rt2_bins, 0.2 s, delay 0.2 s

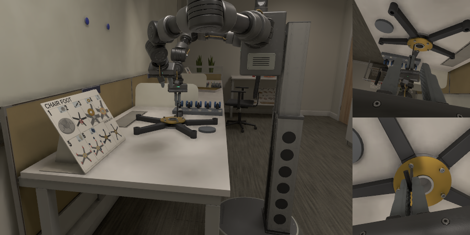R 484 -81 153, 0 0 -100, 91 40 0, 5. L 450 267 306, 0 -71 -71, 100 0 0, 30. Base. Camera 142 1365 429, 23 -94 -24, -97 -24 0

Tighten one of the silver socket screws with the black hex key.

0 127 127 129 128 127 169 255 128 128 128 128 128 128 186 128 128 128
